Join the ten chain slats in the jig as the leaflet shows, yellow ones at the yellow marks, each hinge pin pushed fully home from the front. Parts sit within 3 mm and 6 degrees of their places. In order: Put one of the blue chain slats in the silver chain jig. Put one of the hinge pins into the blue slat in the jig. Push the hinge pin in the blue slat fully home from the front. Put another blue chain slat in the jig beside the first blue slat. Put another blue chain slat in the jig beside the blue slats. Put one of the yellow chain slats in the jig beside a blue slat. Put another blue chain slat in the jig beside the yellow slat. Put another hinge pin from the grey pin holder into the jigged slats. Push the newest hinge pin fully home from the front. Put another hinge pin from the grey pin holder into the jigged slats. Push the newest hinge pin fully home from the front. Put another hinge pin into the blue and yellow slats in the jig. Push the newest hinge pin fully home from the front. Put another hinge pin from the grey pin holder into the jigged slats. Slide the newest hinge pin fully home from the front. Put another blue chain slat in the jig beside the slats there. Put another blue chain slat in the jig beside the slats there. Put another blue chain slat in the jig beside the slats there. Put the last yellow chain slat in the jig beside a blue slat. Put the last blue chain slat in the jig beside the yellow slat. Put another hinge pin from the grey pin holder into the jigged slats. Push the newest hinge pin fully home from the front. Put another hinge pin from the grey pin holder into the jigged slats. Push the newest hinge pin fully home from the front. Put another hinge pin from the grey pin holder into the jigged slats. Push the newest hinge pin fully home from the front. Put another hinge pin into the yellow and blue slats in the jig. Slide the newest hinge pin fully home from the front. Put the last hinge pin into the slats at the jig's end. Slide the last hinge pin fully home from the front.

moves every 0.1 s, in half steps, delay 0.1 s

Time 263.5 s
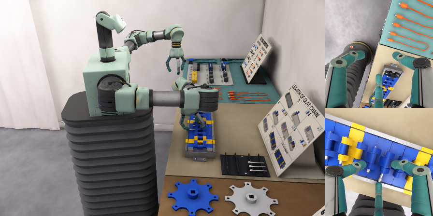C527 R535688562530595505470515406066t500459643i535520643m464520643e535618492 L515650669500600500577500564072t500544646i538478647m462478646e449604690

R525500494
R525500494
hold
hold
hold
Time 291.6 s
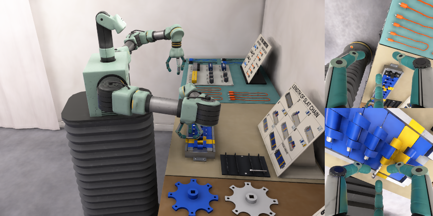C527 R525690540505600501484502401053t500467637i530517639m470517639e532619471 L515650669500600500577500564072t500544646i538478647m462478646e449604690

R492476510508520471500m495503504
R493480511509522469500t500496502
R495482510512520469500t500499501
R494486509511518472500
R494490506507512481500t500499500
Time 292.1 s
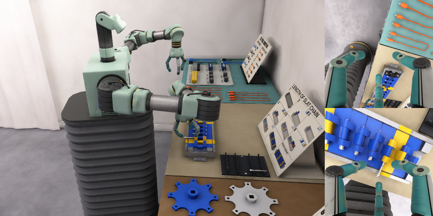C527 R524686543526597505472512405065t500460643i535520643m465521643e533617475 L515650669500600500577500564072t500544646i538478647m462478646e449604690

R497494502504508488500
R497500499
R499506498
R498512497
R499514498
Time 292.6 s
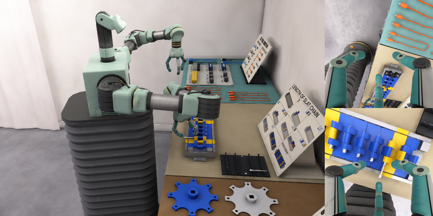C527 R524686543531595506470515406066t500459643i535520643m465521643e534618477 L515650669500600500577500564072t500544646i538478647m462478646e449604690

R505510497
R514506496
R521500496
R524500497
R527498498
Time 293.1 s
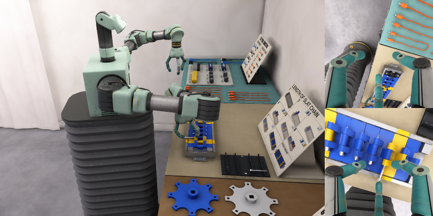C527 R527688543531595506470515406066t500459643i535520643m465521643e533619475 L515650669500600500577500564072t500544646i538478647m462478646e449604690

R527498498
R526498496
R526498496
R526498496
R526500496
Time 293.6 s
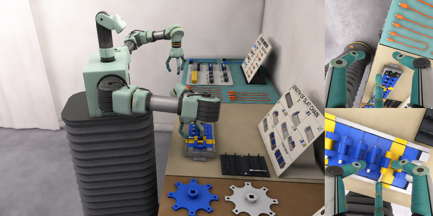C527 R533688543531595506470515406066t500459643i535520643m464521643e533618473 L515650669500600500577500564072t500544646i538478647m462478646e449604690

R525500494
R523498495
R517498494
R510498496
hold
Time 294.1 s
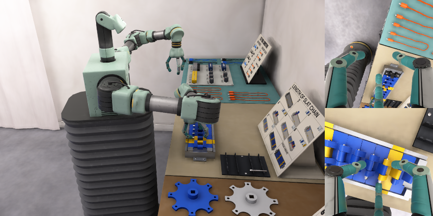C527 R537688542530595506470515406068t500459643i535520643m462521643e533618471 L515650669500600500577500564072t500544646i538478647m462478646e449604690

R502498499500500500500
Rm504499500
Rm505499500
Rm506499500
R493490497t500505495i493496490m504499500
R481476500t500511491i490494490
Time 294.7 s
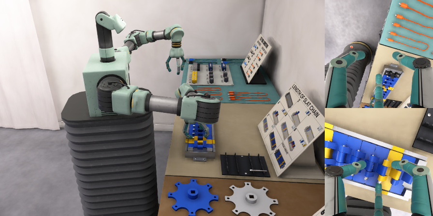C527 R537688542530595506470515406068t500459643i535520643m461521643e533618471 L515650669500600500577500564072t500544646i538478647m462478646e449604690

R478462499497500514500t500512491i490494492m503499500e501486506
R484454501491500539500t500508494i491495497
R510458482489498554500i491495499
R545470451491494550500t500502499i489494499
R581484418494492536500t500502500i493496500
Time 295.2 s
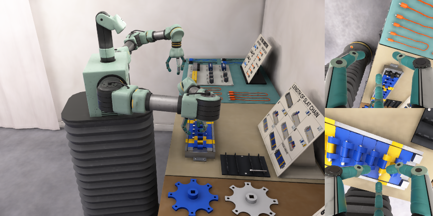C527 R535682541512599501468505405045t500472633i520511633m464520643e532615470 L515650670500600500577500564072t500544646i538478647m462478646e449604690

R605492388498490520500t500503500i495497500
R621496372501488509500t500504500i496498500
R626498364501486502500t500504500
R627498363500486500500t500507500
R630498364499486498500t500510500
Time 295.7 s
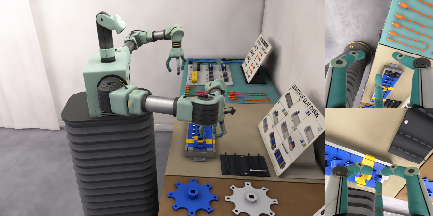C527 R556681519499600500475500403036t500477633i512507633m464520643e527611454 L515650669500600500577500564072t500544646i538478647m462478646e449604690

R630498364499486498500t500500499i498498498m504498499
R630498364499486498500t500499500i500500499m503498496
R625504367499486498500t500501500i501500500m510495490
R617516374499488498500t500502500i501501501m509495491
R594538398499490498500t500503500m508495494
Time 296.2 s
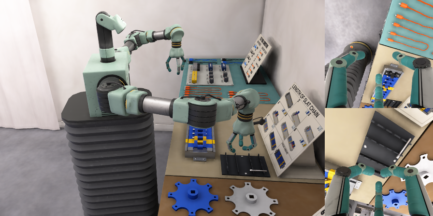C527 R582681493499600500484500401027t500482633i512507632m472517637e526610452 L515650669500600500577500564072t500544646i538478647m462478646e449604690

R560566433t500503500m507496498
R528578466m511494499
R509572488t500499500
R500550496t500501499i497498498m503498498
Rt500501500i501500500m503498500
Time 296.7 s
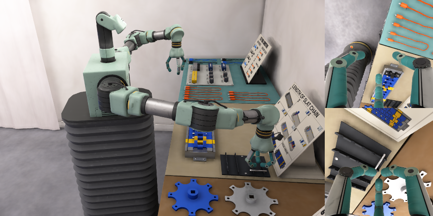C527 R592694482499600500487500401016t500484633i512507633m484509633e528619457 L515650669500600500577500564072t500544646i538478647m462478646e449604690

Rt500500499i499499499m502499499
Rt500502498i497498498m505497498
Rt500499500i500501500m500499500
Rt500502500i498499499m502499499
Rt500503500i498499499m502499499
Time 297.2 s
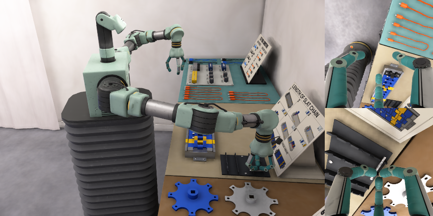C527 R592696482500600500487499401011t500486632i510506631m487507632e528619457 L515650669500600500577500564072t500544646i538478647m462478646e449604690

Rt500500501i502501501m501500501
Rt500499501
hold
R497498499
hold
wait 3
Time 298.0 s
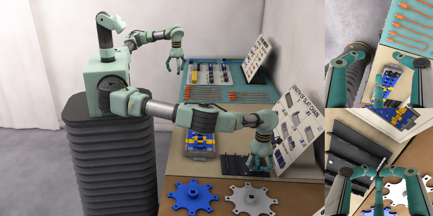C527 R592696482500600499487499401012t500486632i512507632m488507632e528619457 L515650669500600500577500564072t500544646i538478647m462478646e449604690

hold
R496500498
R497504499
R497508499
R497512499
R497512499
R496512498
R496512498
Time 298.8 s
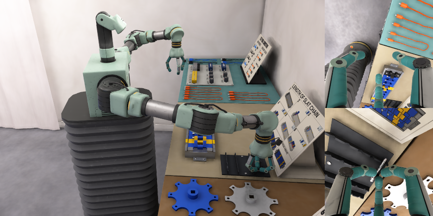C527 R592698482500600499487499401012t500486632i512507632m488507632e528621457 L515650669500600500577500564072t500544646i538478647m462478646e449604690

R496512498
R496510498
hold
hold
R497504499
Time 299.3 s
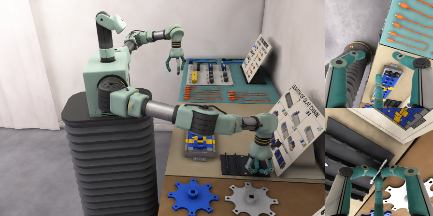C527 R592700482500600500487499401011t500486632i512507632m488507631e528622458 L515650669500600500577500564072t500544646i538478647m462478646e449604690

Rm499500502
hold
Rt500504500i497498501m502499502
Rt500505500m503498501
Rt500505500i496498500
Rt500499500i495497500m503497501
hold
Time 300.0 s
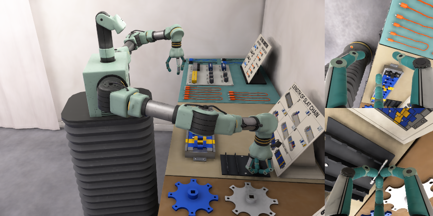C527 R592700482500600499487499401006t500489633i509506633m491507632e528622458 L515650669500600500577500564072t500544646i538478647m462478646e449604690

Ri495496499m503496500
Rm504496500
Rt500502499i498498498m501498499
Rt500504498i495496496m503497497
Ri495496495m503497496
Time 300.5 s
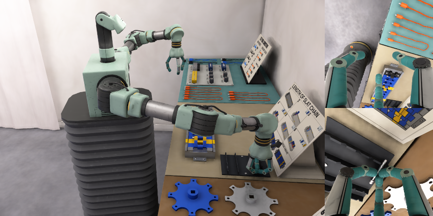C527 R592700482500600499487499401003t500488633i507504634m494505633e528622458 L515650669500600500577500564072t500544646i538478647m462478646e449604690

R497500499t500504498
R497486499i495496496m504496497
R497464499
R494432501
R486406504502500499500t500503499i496497497m503497498
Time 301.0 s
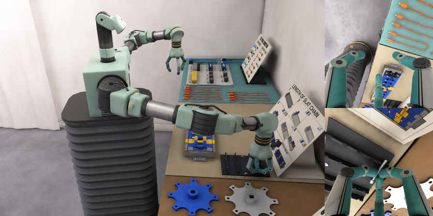C527 R592698482500600499487499401003t500488632i506505633m493505633e528620457 L515650669500600500577500564072t500544646i538478647m462478646e449604690

R453408527
R415426550
R379456574
R360478586
R351492594t500503498i496496496m503497497e484502470
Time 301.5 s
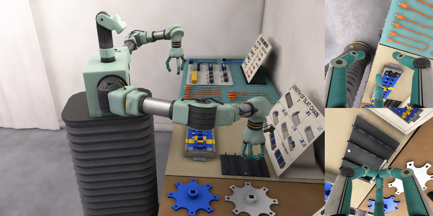C527 R580684490501600500487500401003t500488633i506505634m493505633e523610447 L515650669500600500577500564072t500544646i538478647m462478646e449604690

R348496596t500504498i495496496e493510485
R346498597m504496496
R348498596
R348498596
R348498596
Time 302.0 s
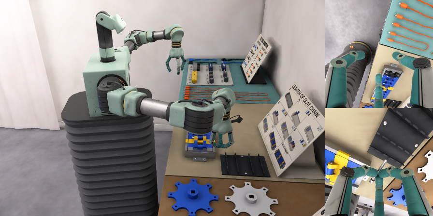C527 R550683510501600500487500401003t500488633i506505633m493505633e523612447 L515650669500600500577500564072t500544646i538478647m462478646e449604690

R348498596t500503498i496496496m503497497
R353502593
R379524574
R411546554i496497497
R447556528
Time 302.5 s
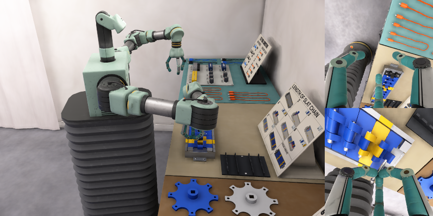C527 R523685528501600500487500401003t500488633i506505633m493505633e529618460 L515650670500600500577500564072t500544646i538478647m462478646e449604690

R474548511
R491530501
hold
R497504499500498500500
hold
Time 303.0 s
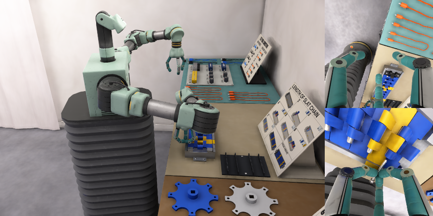C527 R519693531500600500487500401003t500488633i506505633m493505633e530623463 L515650669500600500577500564072t500544646i538478647m462478646e449604690

hold
hold
hold
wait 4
R502498496
R504498495
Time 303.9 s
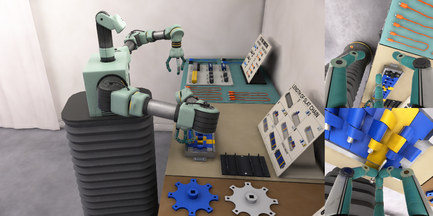C527 R519693531500600500488500401003t500488633i506505633m493505633e530623463 L515650669500600500577500564072t500544646i538478647m462478646e449604690

R506498494502502499500
R506498494
R505498497
R505498497
R505498497
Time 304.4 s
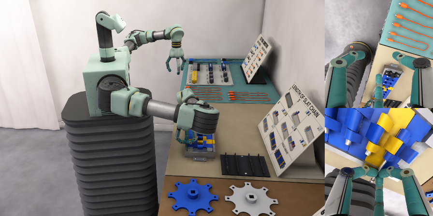C527 R520693531500600500487500401003t500488633i506505633m493505633e529623462 L515650669500600500577500564072t500544646i538478647m462478646e449604690

R505498497
R508498498
R510498496
R511498495
R511498495
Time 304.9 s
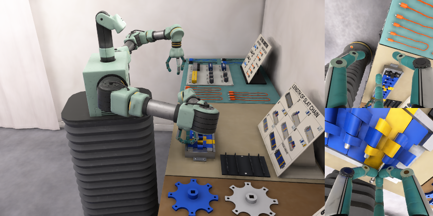C527 R522693530500600500487500401003t500488633i506505633m493505633e529622461 L515650669500600500577500564072t500544646i538478647m462478646e449604690

R511498495
R514498496
R514498496
R514498496
hold
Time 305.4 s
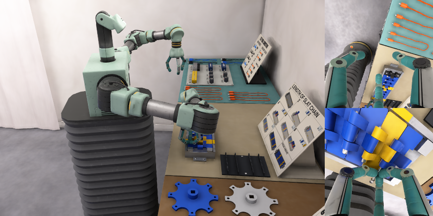C527 R525693530500600500487500401003t500488633i506505633m493505633e529622461 L515650669500600500577500564072t500544646i538478647m462478646e449604690

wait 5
R501498497
hold
hold
hold
R496500498i497497497
R494500499t500500499i501499498m499499498
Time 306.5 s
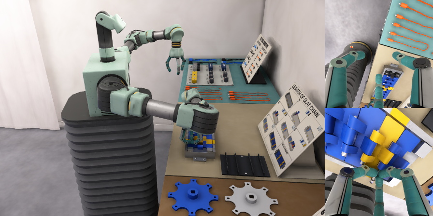C527 R526693530500600500487500401003t500488633i506505633m493505633e529622460 L515650669500600500577500564072t500544646i538478647m462478646e449604690

R492500498t500495500i507503499m493503499
R490500499t500491500i512506499m489505500
R487496498i512506501m490505501
R487494498i508504501
R490488499i505502501
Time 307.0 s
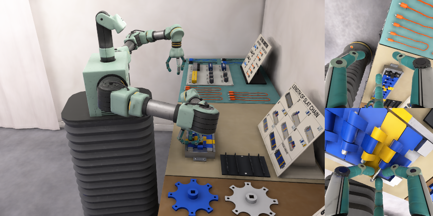C527 R524693530500600500487500401024t500479632i517510632m483510633e529622461 L515650669500600500577500564072t500544646i538478647m462478646e449604690

R493486500
R494486499i501500500
Ri499500500
Ri499500500
hold
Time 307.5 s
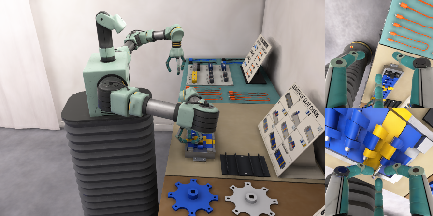C527 R523691530500600500487500401026t500479632i518511633m482510633e529621461 L515650669500600500577500564072t500544646i538478647m462478646e449604690

hold
R498490501501504494500t500492500i507504500m493504500
R497480502503508486500t500487504i515508507m485509507
R497474507505514478500t500485509i516509510m484509510
R495474508506516475500t500488509
R495478510508520471500t500493506
R495480510509522469500
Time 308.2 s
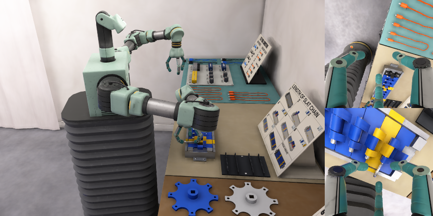C527 R524688531511599502480505402063t500462641i534520642m466520642e530619462 L515650669500600500577500564072t500544646i538478647m462478646e449604690

R495482510512520469500t500497502
R494484509511518472500t500499500
R496490505507512481500t500499500
hold
R498502501
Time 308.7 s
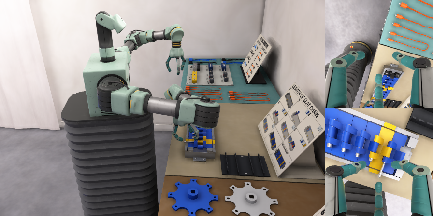C527 R523685533529595506470515406065t500459643i535520643m465520643e531618466 L515650669500600500577500564072t500544646i538478647m462478646e449604690

R497506499
R496512498
R498514497
R507512496502500499500
R516506495
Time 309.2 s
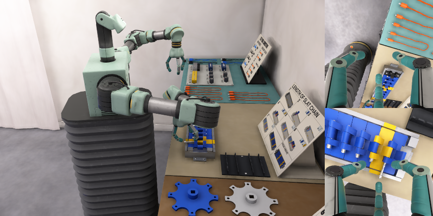C527 R523687534530595506470515406065t500459643i535520643m465520643e531620466 L515650669500600500577500564072t500544646i538478647m462478646e449604690

R521500496
R524498497
R525498499
R525498499
R525498499
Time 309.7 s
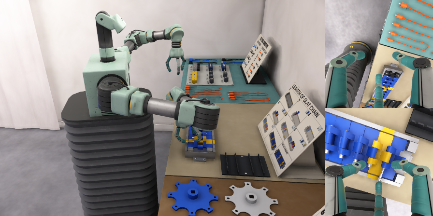C527 R528688533530595506470516406065t500459643i535520643m465520643e530620463 L515650669500600500577500564072t500544646i538478647m462478646e449604690

R526498496
R526498496
R526500496
R527500495
R523500495
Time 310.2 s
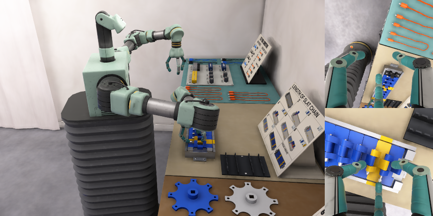C527 R533688533530595506470516406066t500459643i535520643m464520643e530620461 L515650669500600500577500564072t500544646i538478647m462478646e449604690

R516498495
hold
hold
hold
Rm504500501
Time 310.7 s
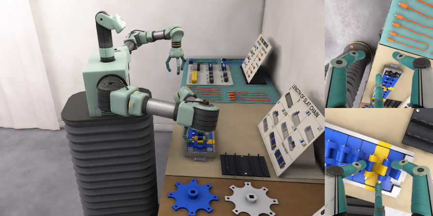C527 R536688533530595506470516406068t500459643i535520643m461521643e529620461 L515650669500600500577500564072t500544646i538478647m462478646e449604690

Rm505500500
R494492499m506500500
R481480500m507499500
R477466500496500509500m507499500
R481454500492500529500m506499500
R492450484489498544500m501499500
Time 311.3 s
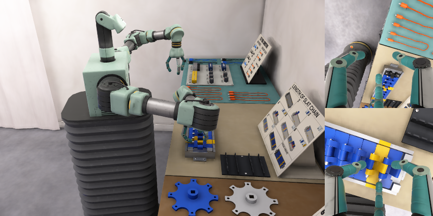C527 R534685533528596506470515406065t500459643i535520643m467521644e530617462 L515650669500600500577500564072t500544646i538478647m462478646e449604690

R500454458489494551500m498500500
R504454418491488543500m497500500
R505452382494482529500
R507446355498478513500
R505444340500476504500
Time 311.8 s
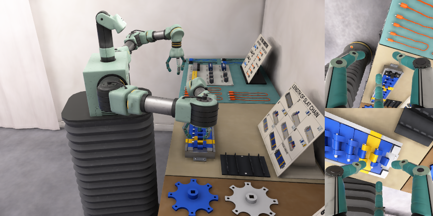C527 R533677520501600500474500404065t500459643i535520643m465520644e524609447 L515650669500600500577500564072t500544646i538478647m462478646e449604690

R503444336500476500500
R503444336498476501500
R504446345498476501500
R505450356498478501500
R504462387500482500500
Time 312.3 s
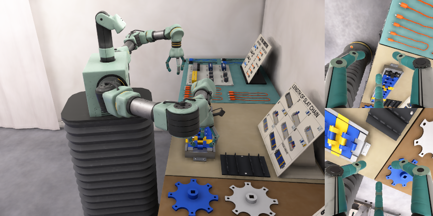C527 R534666489500600500490500401065t500459643i535520643m465520644e503602423 L515650669500600500577500564072t500544646i538478647m462478646e449604690

R502476431
R499488468
hold
hold
hold
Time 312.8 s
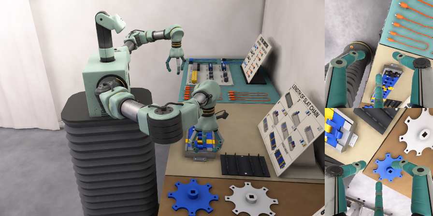C527 R535662477500600501496501400065t500459643i535520643m465520644e496601418 L515650669500600500577500564072t500544646i538478647m462478646e449604690

hold
hold
hold
hold
hold
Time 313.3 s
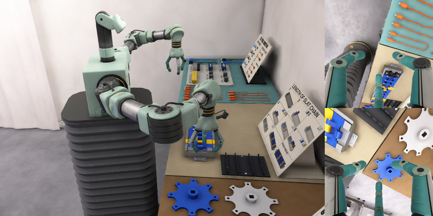C527 R535662477500600500496500400065t500459643i535520643m465520644e496601418 L515650669500600500577500564072t500544646i538478647m462478646e449604690

hold
hold
hold
